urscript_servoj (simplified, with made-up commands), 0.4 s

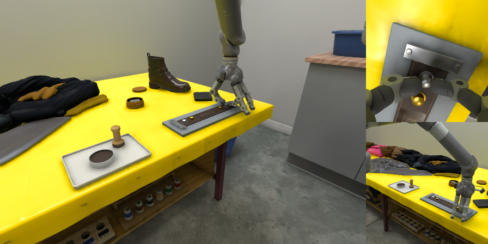R joints 18 77 -44 82 49 56 85, 480 -445 28, 0 0 -100, -100 9 0, 10, tips 0 -19 158, 30 106 171, 0 14 160, -30 104 173. Torso joints 856. Base. Camera 233 342 338, 46 -77 -44, -86 -51 -2
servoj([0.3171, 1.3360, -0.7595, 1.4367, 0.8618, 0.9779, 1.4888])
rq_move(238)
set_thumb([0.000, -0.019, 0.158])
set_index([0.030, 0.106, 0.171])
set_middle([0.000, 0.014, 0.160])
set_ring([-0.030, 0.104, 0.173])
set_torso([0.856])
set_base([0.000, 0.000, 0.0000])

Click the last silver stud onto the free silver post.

servoj([0.3249, 1.3589, -0.7508, 1.4181, 0.8720, 0.9682, 1.4928])
rq_move(255)
set_thumb([0.000, -0.017, 0.156])
set_middle([0.000, 0.010, 0.158])
set_ring([-0.030, 0.109, 0.169])
